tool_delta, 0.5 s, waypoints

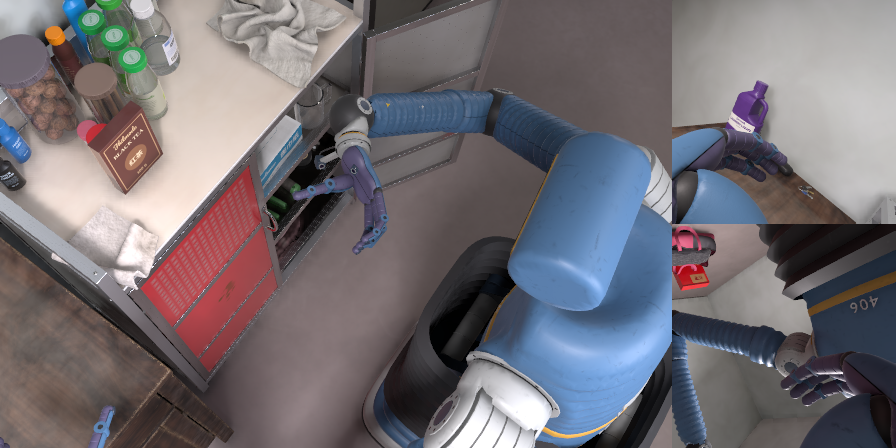R -10 1072 482, -53 -31 -79, 77 21 -60, 116, tips 15 -27 139, 23 111 142, 6 111 142, -11 112 137. L -361 916 112, -33 34 88, 94 3 33, 116, tips 15 27 139, 23 -111 142, 6 -111 142, -11 -111 137. Camera 2085, 0 91 40, 100 0 0

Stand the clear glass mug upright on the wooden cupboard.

R530486442528500561500t500500500i500500500m500500500r500500500 L500500500500500500500
